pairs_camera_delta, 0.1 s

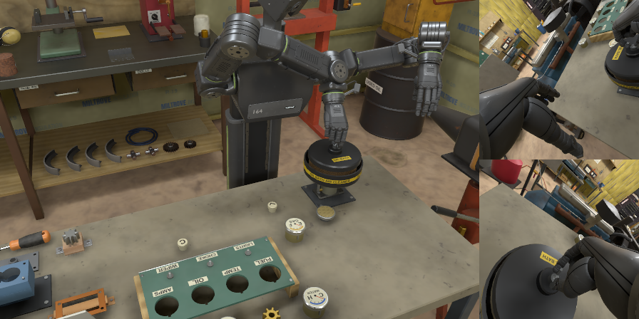R 284 -47 1211, 1 82 58, 7 58 -81, 0, tips 5 33 102, 15 51 105, 5 37 56, -8 33 50, -18 33 45. L 513 -158 1201, -1 82 57, 18 -56 81, 81, tips 13 7 104, 18 -86 105, 3 -86 105, -11 -86 102, -23 -84 88. Base. Camera 850, 0 -82 -57

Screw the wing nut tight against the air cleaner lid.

R: position x=-2 y=-1 z=+1 rotation rx=-0.2 ry=+21.4 rz=+15.1 grip=+1 thumb thumb_x=+8 thumb_y=-3 thumb_z=+2 index index_x=-1 index_y=-2 index_z=+0 middle middle_x=+0 middle_y=+1 middle_z=-1 ring ring_x=+0 ring_y=+1 ring_z=-1 little little_x=+0 little_y=+1 little_z=-1 | L: position x=-1 y=+0 z=+0 rotation rx=+0.0 ry=+0.1 rz=-0.1 grip=-1 thumb thumb_x=+0 thumb_y=+0 thumb_z=+0 index index_x=+0 index_y=+0 index_z=+0 middle middle_x=+0 middle_y=+0 middle_z=+0 ring ring_x=+0 ring_y=+0 ring_z=+0 little little_x=-1 little_y=-1 little_z=+0 | base forward=+0 left=+0 turn_left=+0.0
